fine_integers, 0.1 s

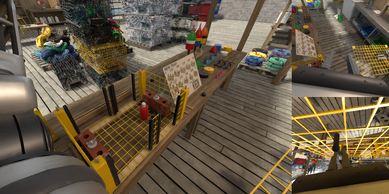R 337 -360 1078, 37 62 -69, -92 33 -19, 11. L 443 162 1424, 63 -43 -64, -58 -81 -3, 40. Base. Head 40 38. Camera 106 55 1351, 60 51 -62, 64 -77 0
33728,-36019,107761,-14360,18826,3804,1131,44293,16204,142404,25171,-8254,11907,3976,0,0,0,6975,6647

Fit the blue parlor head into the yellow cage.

33731,-36063,107904,-14338,18816,3796,29,44346,16192,142362,25192,-8251,11884,3976,-4719,-256,956,6951,6645
